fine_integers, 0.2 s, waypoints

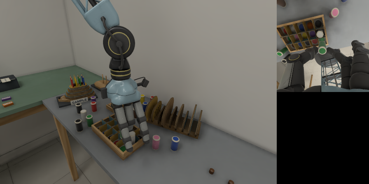R 589 -77 141, -1 -3 -100, -38 -92 3, 24, tips 0 -27 176, 30 99 175, 0 21 178, -30 103 174. Base. Camera 291 -358 477, 72 53 -45, 60 -80 2
58938,-7677,14064,30471,-6094,-87,2432,0,-2681,17566,3034,9867,17523,0,2081,17774,-3034,10275,17356,0,0,0

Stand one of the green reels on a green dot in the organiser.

58898,-7462,13789,30505,-6088,-122,925,0,-1992,17333,3034,9857,17530,0,927,17382,-3034,10713,17085,8,0,3
